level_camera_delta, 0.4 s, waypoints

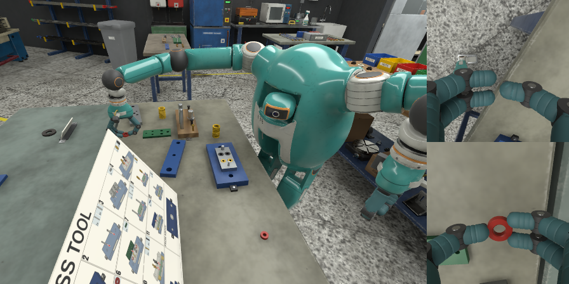R -342 506 755, 0 100 0, -98 0 -18, 17, tips 0 -17 129, 12 17 130, -12 17 130. L 346 376 295, 0 100 1, -81 0 -59, 3, tips 0 11 129, 12 -10 131, -12 -10 131. Base. Camera 553, 2 57 82, 100 -3 0

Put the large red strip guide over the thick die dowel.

R500487500499500501485t500502499i500497499m500499499 L499501500500500499501t500500500i500500500m500500500 B500500500
